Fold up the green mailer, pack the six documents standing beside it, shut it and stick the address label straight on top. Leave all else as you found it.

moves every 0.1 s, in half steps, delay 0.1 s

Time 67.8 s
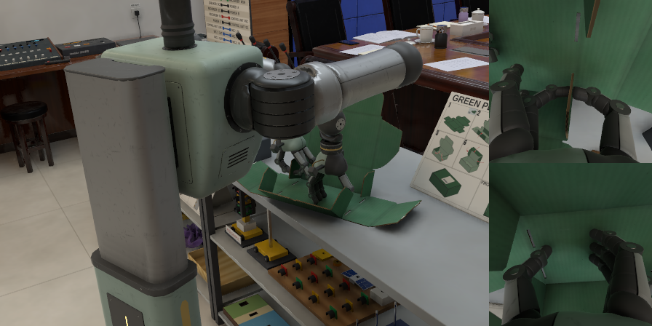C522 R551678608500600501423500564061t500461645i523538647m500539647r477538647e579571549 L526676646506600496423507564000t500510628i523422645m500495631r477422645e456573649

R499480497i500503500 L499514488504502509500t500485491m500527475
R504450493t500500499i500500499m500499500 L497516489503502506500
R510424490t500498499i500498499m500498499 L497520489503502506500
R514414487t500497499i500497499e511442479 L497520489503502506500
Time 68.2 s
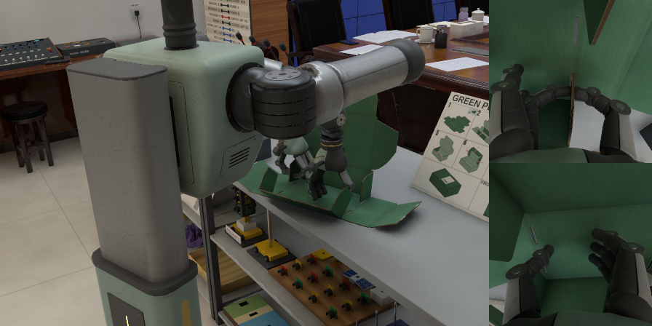C522 R552668607500600501423500564058t500463645i523540647m500539647r477537647e581565546 L525678646500600501423500564000t500511628i523422645m500495631r477422645e460573647

R515418485499502502500i500498500 L497520489502502505500
R518430483503508506500 L496520491502502505500
R524446477507518513500 L496518491
R532466470511532522500 Li500501500m500527474r500501500
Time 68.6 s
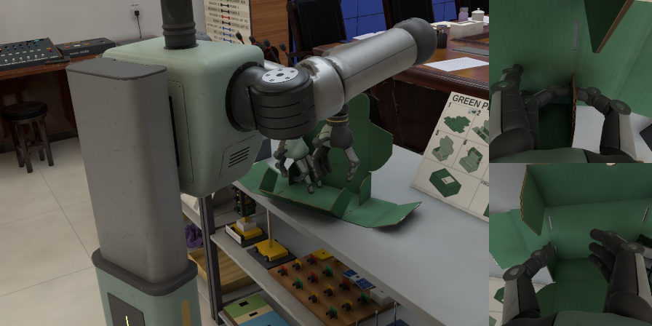C522 R555654604497600503427496568059t500461645i523538647m500538647r477537647e587557536 L525679645499600502423498564000t500511628i523421645m500495631r477421645e461574647

R540486464515542526500 L498516492502502505500
R541494461516546529500
R540492460517546532500 Lt500484489m500526477
R540492460517546532500
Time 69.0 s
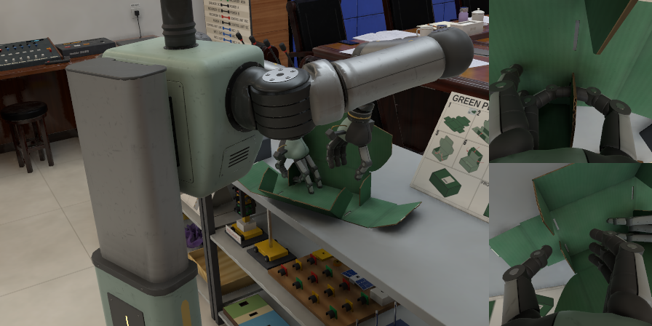C522 R563650596480596517454475585059t500461645i523538647m500538647r477537647e598563511 L525679645499600502423498564000t500511628i523421644m500495631r477422645e461574647

R540492460518548530500
R536492463518546530500e511530379
R535494464516542529500
R521496477509526516500
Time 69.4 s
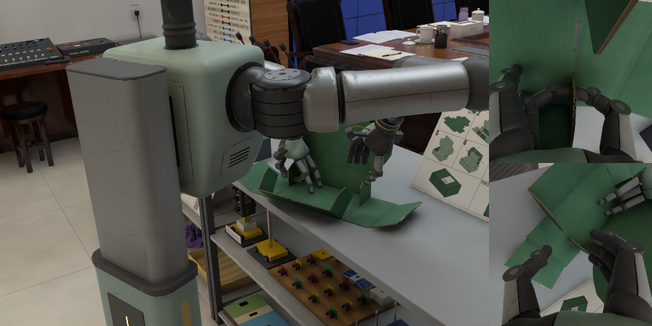C522 R571648588469587539493457590059t500461645i523538647m500538647r477537647e601570485 L525679645499600502423498564000t500511628i523421644m500495631r477422645e461574647

R506498492503510506500
hold
hold
hold
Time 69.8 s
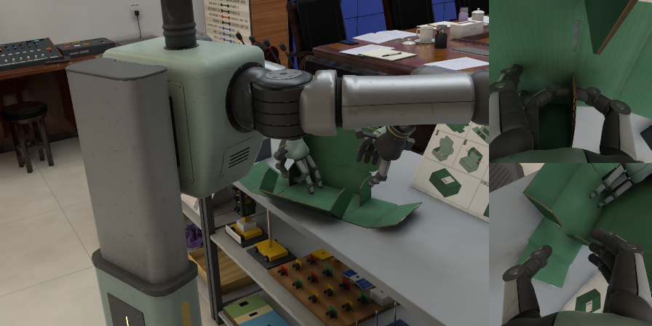C522 R573648587467584544503454589059t500461645i523538647m500538647r477537647e601571482 L525680644499600502423498564000t500511628i523421644m500495631r477421644e461574647

hold
R500500500
R499502502
hold
hold
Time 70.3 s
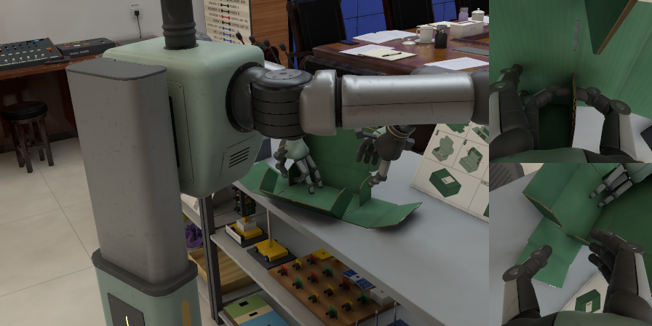C522 R573648587467584544502455589059t500461645i523538647m500538647r477537647e601571482 L525680644499600502423498564000t500511628i523421644m500495631r477421644e461574647

hold
R499514497500514521500
R501530494499528540500
R505536491499532549500
R504536493500534550500
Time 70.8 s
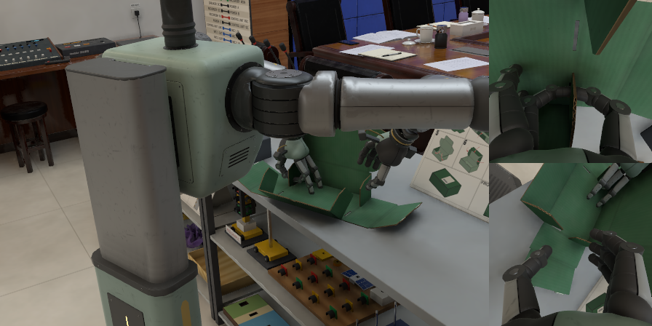C522 R573652586458577548523458588059t500461645i523538647m500538647r477537647e600577478 L525680644499600502423498564000t500511628i523421644m500495631r477421644e461574647

R502538492500534550500
R500536491499532549500
R499536493499532549500
R501536494499534549500
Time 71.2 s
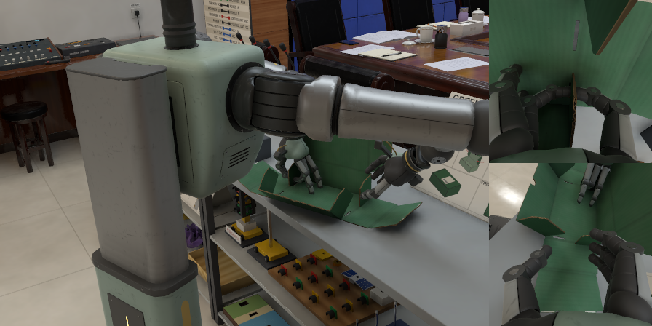C522 R574660585445559559557474578059t500461645i523538647m500538647r477537647e598586472 L525680644499600502423498564000t500511628i523421644m500495631r477421644e461574647

R500536491500534550500
R500534491500532546500
R498522495501520528500
R498508499
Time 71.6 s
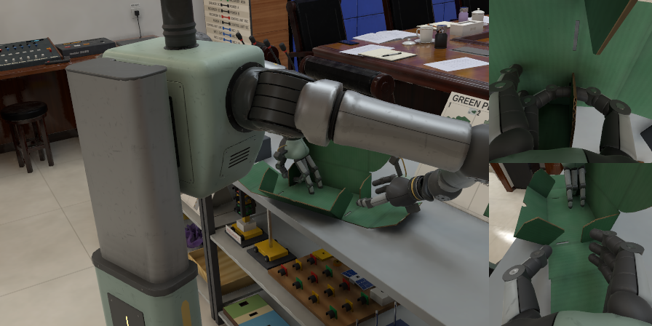C522 R574668583444540572579499562059t500461645i523538647m500538647r477537647e595594468 L525680644499600502423498564000t500511628i523421644m500495631r477421644e461574647

hold
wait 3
R497498501
hold
hold
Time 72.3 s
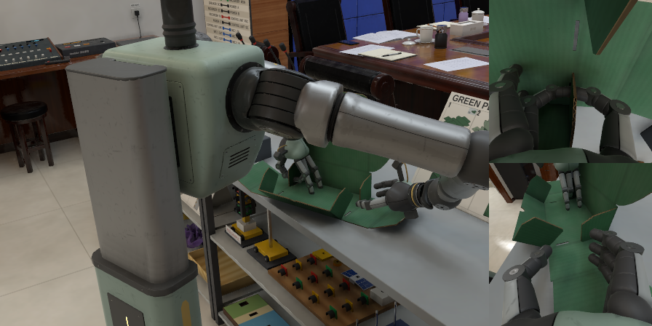C522 R574668583444539573579500561059t500461645i523538647m500538647r477537647e595594468 L525680644499600502423498564000t500511628i523421644m500495631r477421644e461574647

hold
Rt500496500i500503500m500504500r500504500
Rt500480501i500520501m500520501r500520501
Rt500457494i500543494m500543494r500544494
Rt500446484i500548489m500548489r500548489
Rt500456481i500543482m500543482r500542482
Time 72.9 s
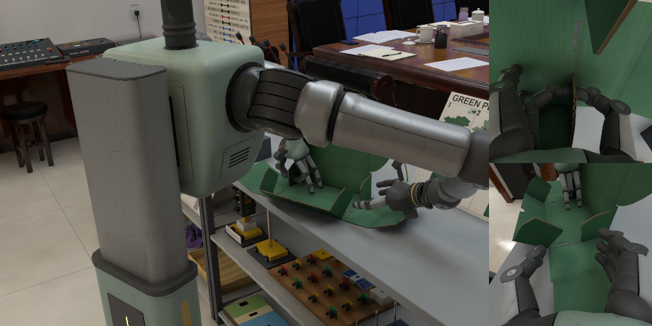C522 R574668583444539573579500561115t500435645i523567646m500567646r477568646e595594468 L525680644499600502423498564000t500511628i523421644m500495631r477421644e461574647

Rt500473484i500524486m500524486r500525485
Rt500486489i500513490m500513490r500514490
hold
Ri500504497
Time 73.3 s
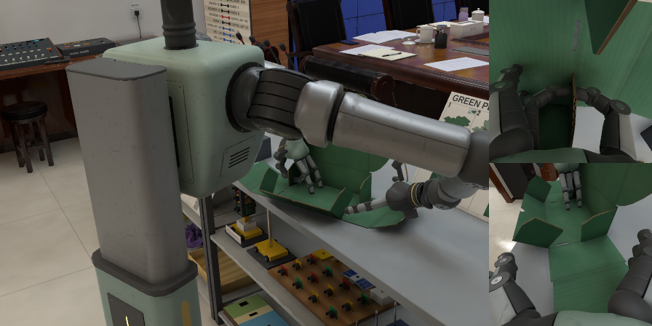C522 R574668583444539573579500561126t500401628i523598631m500599631r477601629e595594468 L525680644499600502423498564000t500511628i523421644m500495631r477421644e461574647

R497500501
R485518508504502493500e502506510
R470540513509504487500
R463542519509506487500
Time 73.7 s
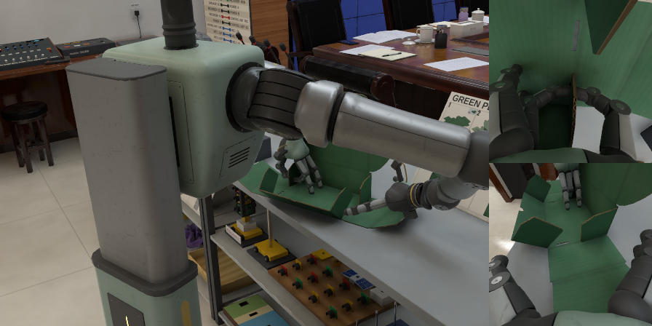C522 R572671585446539574580496560126t500397625i523600630m500599631r477602629e595596469 L525680644499600502423498564000t500511628i523421644m500495631r477421644e461574647

R461534522507506490500
R461518527
R462506529501500498500
R472494531496500503500
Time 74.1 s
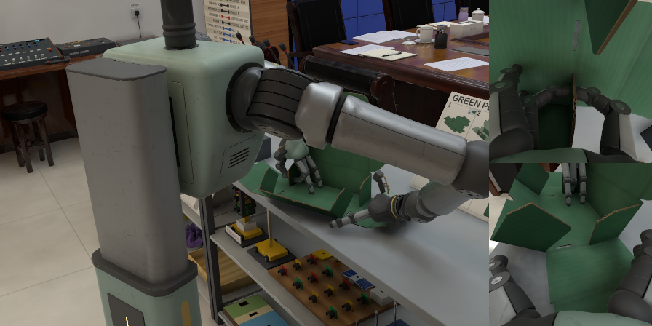C522 R563677591450538578581488558126t500397625i523601630m500599631r477602629e594601473 L525680644499600502423498564000t500511628i523421644m500495631r477421644e461574647

R485490528494500508500
R502484530492500511500
R518482530491500513500
R522484535493500510500
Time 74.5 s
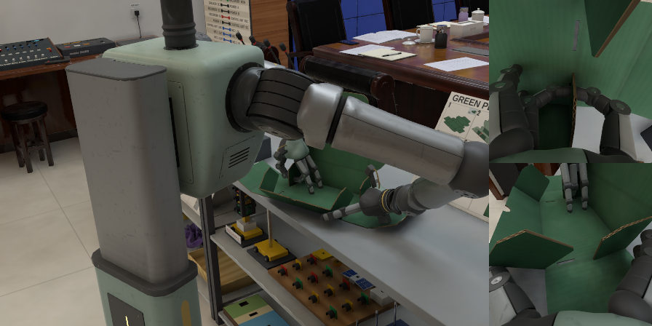C522 R562675596447539576581496558126t500397624i523601630m500599631r477602629e595602478 L525680644499600502423498564000t500511628i523421644m500495631r477421644e461574647

R523494537494498506500e506500544
R515500540495492504500e505502557
R502504535495484504500e504502564
R490504531497476501500t500501501
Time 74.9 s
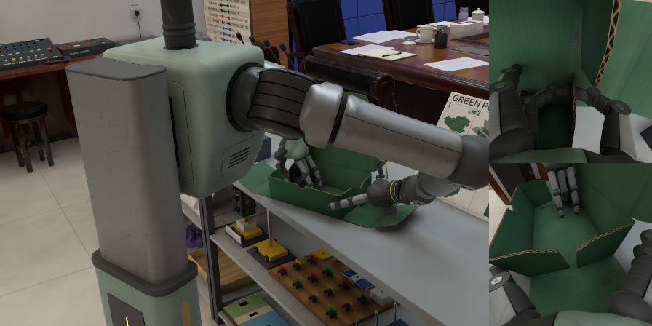C522 R566674602441539571578504563126t500397624i523601630m500599631r477602629e596602488 L525680644499600502423498564000t500511628i523421644m500495631r477421644e461574647

R482502529500472500500
R483500523501480498500
hold
hold
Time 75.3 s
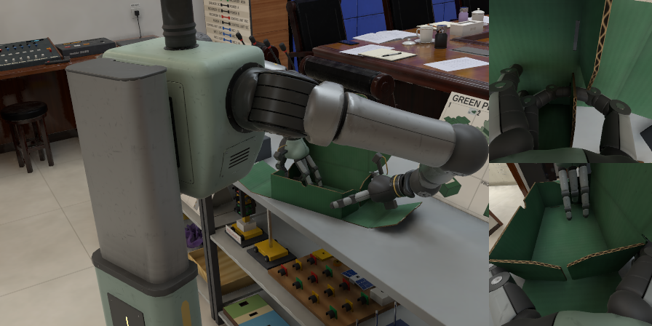C522 R564674606429539559565505576126t500397624i523601630m500599631r477602629e596601498 L525680645499600502423498564000t500511628i523421644m500495631r477421644e461574647

Ri500502498
R495500509501502498500i500501500m500499501r500499501
R494500508i500501500m500495503r500495504
R491500504m500494503
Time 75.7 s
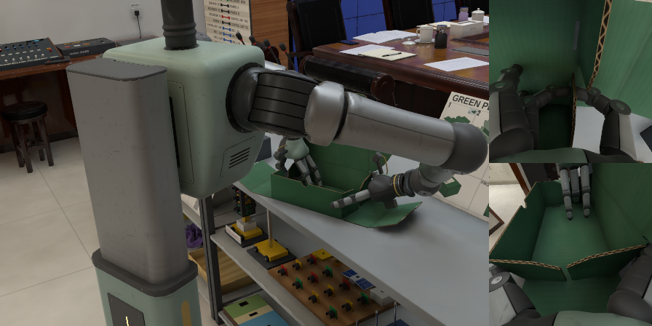C522 R564674606429539559565505576126t500397624i523604628m500598632r477601630e596601498 L525680645499600502423498564000t500511628i523421644m500495631r477421644e461574647

R489500503i500499501m500495503r500495503
R488500501m500495503r500496501
R487500500m500495504r500497502
R487500500m500500499r500495502
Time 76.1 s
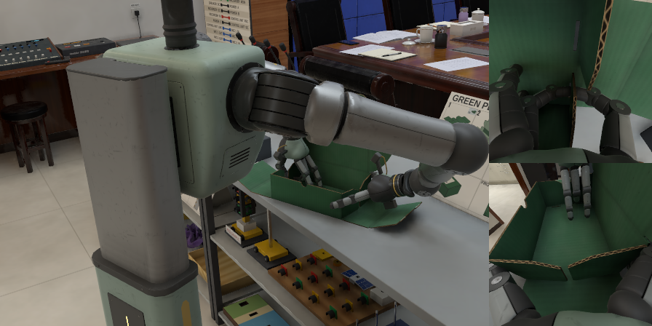C522 R563674605429539559566505575126t500397624i523605627m500593635r477594633e596601497 L525680645500600501423499564000t500511628i523421644m500495631r477421644e461574647

R487500500m500501499r500495503
Ri500497502
Rr500495504
hold
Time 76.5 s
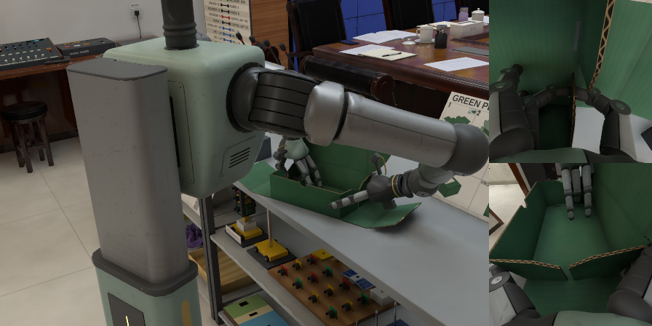C522 R563674605429539559566505575126t500397624i523602629m500593634r477589637e596601497 L525680645500600501423499564000t500511628i523421644m500495631r477421644e460574647

Rm500499501r500501500
Rt500505504i500499501m500497502r500499500
hold
Rr500497501
Rr500498501
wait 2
R493500501
R496500498
R500500496
R501500494
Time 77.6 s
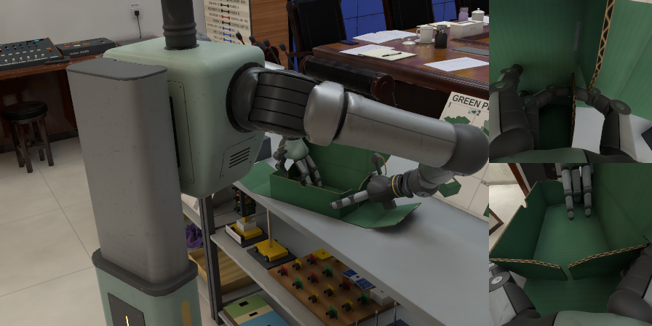C522 R563674604429539559566505575126t500399626i523602629m500592635r477588637e596601496 L525680645500600501423499564000t500511628i523421644m500495631r477421644e460574647

R503500495i500498502
Rt500502502
Ri500497502m500498501
Rm500498501
hold
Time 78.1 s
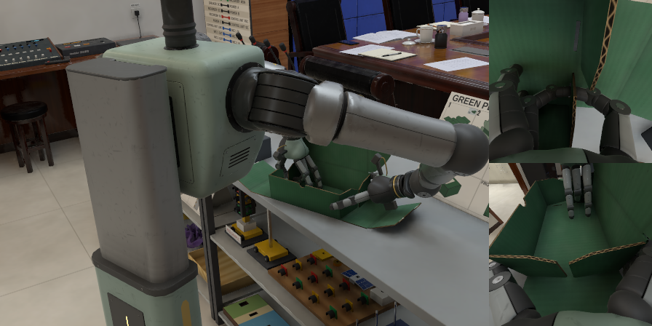C522 R563674604430539559566504575126t500399626i523601629m500591635r477588637e596601496 L525680645500600501423499564000t500511628i523421644m500495631r477421644e461574647

hold
Rt500503503i500501500r500498501
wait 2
Ri500498502r500499501
hold
R498500499
hold
Lt500486491m500523481
Ri500497502m500498501r500498501 L497512494t500494496m500511493r500501500
L497508496t500501500i500500501m500501500r500500501
L497506496i500499500m500499500r500500501
L499504497t500501500i500500499r500501500
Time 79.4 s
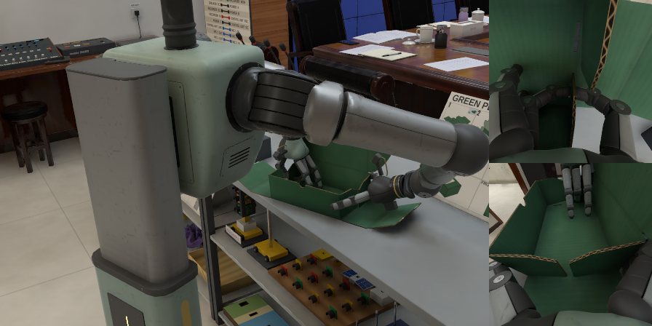C522 R563674604430539559566504575126t500400627i523600630m500590636r477588638e596601496 L525680645499600501423499564000t500512628i523421645m500495631r477421645e461574647

L501502498t500501500i500499499m500499500r500499499
L501500498t500502500i500500499m500498500r500499499
L499478497t500506500i500494497m500493499r500495497
L499452497t500511501i500490495m500488499r500487493
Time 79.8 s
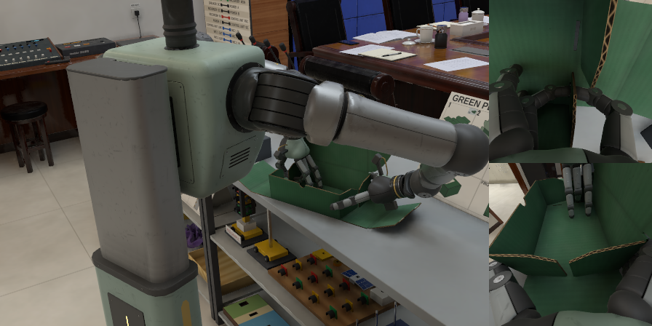C522 R563674604430539559566504575126t500400627i523600630m500590636r477588638e596601495 L525678645497600502424497564005t500514628i523420643m500492631r477420644e462573646

R498498499 L496434500500500500500t500512500i500484491m500487499r500485491
L490432502498500499500t500511501m500489500r500484490e489450503
Rr500497502 L471430507494500494500t500506501i500487491e456440515
L453426511487502486500t500502500i500492494r500493494e412452528
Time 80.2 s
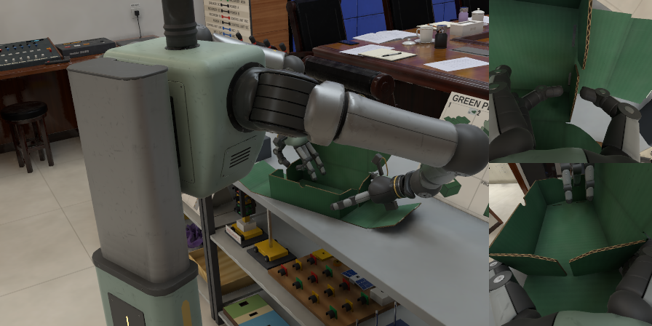C522 R564674604430539559566504575126t500400627i523600630m500590636r477588638e596600495 L525665645498600501424498565029t500525629i523405635m500479631r477402634e456562648

L434426517482502479500t500499500i500494495r500497497e378468532
L428426520480500478500r500497497
Rt500502501m500498502 L449450514485500485500
L480480503
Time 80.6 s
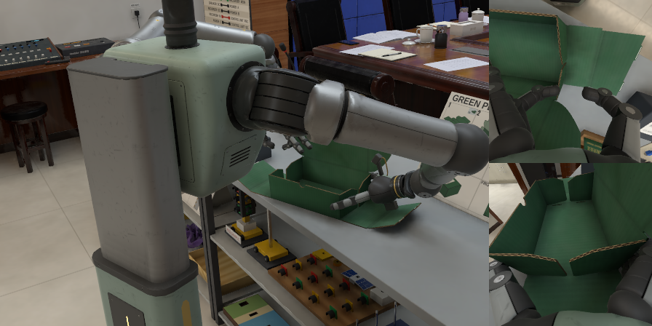C522 R563674604430539560566504575126t500400627i523600630m500590636r477587638e596600495 L512650648513599490425517564031t500526629i523398629m500477631r477401632e431557653

L499496497498500499500
Lr500496496
hold
hold
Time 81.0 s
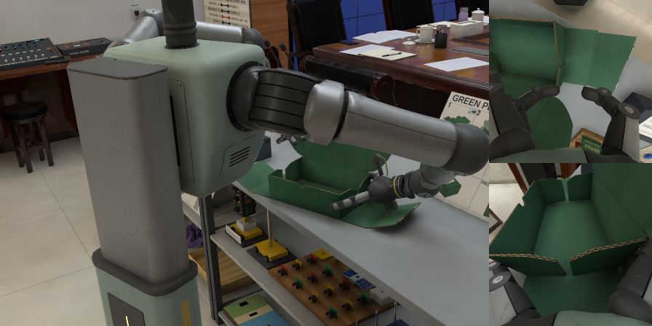C522 R564674604430539560566504575126t500399626i523600630m500590636r477587639e596600495 L511649648514598488425519564031t500525629i523398629m500477631r477400632e430557653

hold
hold
hold
L496500498
hold
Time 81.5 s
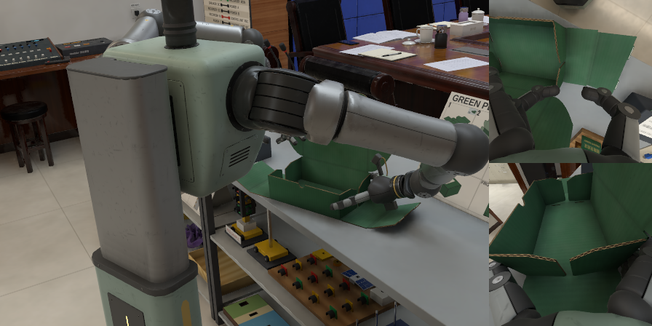C522 R563674604430539560566504575126t500399626i523600630m500590636r477587639e596600495 L511649648514598488425519564031t500525629i523398629m500477631r477400631e430557653

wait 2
L499498497t500501501m500499501r500497497
Lt500509509i500506505m500490509r500502502
Lt500524516i500516511m500473516r500509507
Lt500537515i500524515m500459514r500518511
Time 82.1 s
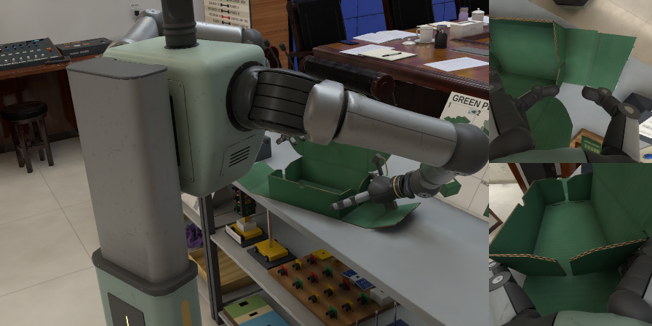C522 R563674604430539560566504575126t500399626i523600630m500590636r477587639e596600495 L511649648514598488425519564042t500530634i523401632m500471637r477402633e430557653

Rt500503503r500499500 Lt500540508i500522513m500465507r500523513
Li500514507r500517508
Lt500516498m500489499
hold
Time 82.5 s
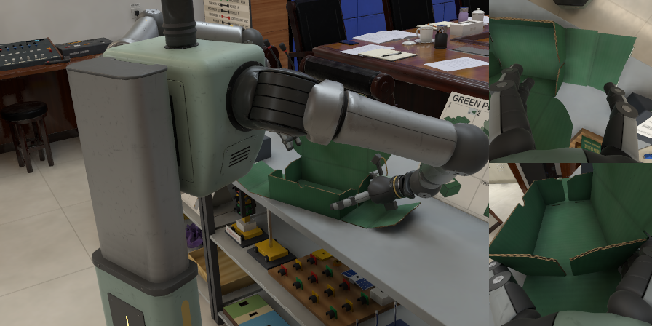C522 R563674604430539560566504575126t500399626i523600630m500590636r477587638e596600495 L511649648514598488425519564124t500572646i523424646m500430648r477424646e430557653

Lm500497499
L486500509494500494500t500498499i500503500m500503499r500503500
L455506528480500478500t500494499i500506500m500506499r500506500
L430512546470500463500t500491500i500509500m500509500r500509500
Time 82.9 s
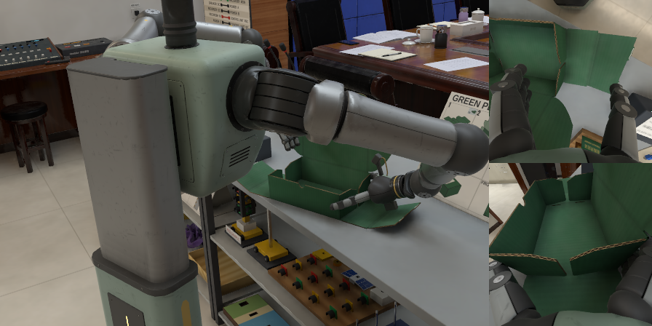C522 R564674604430539559566504575126t500400627i523600630m500590636r477587638e596600496 L509649649517597484426523563126t500573645i523428647m500429647r477428647e421560654

L416514555464500458500t500496500i500505500m500505500r500505500
L425518551464500458500t500498500i500505500m500505500r500505500
L442532541464500458500t500498500
L459546530464500458500
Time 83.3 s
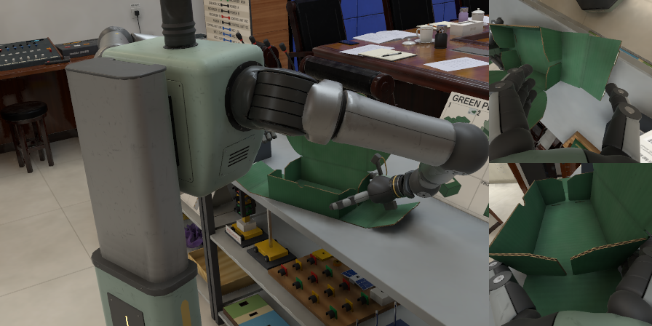C522 R563674604430539560566504575126t500400627i523600630m500590636r477587638e596600496 L494653659545580461439560552113t500567645i523436647m500437647r477436647e397571650

L473560520465500459500t500497500i500501500
L480560512471500466500t500497500i500502500m500502500r500502500
L489534503484500483500t500501500i500501500m500499500r500500499
L496506498497500494500t500500499m500500501r500500499
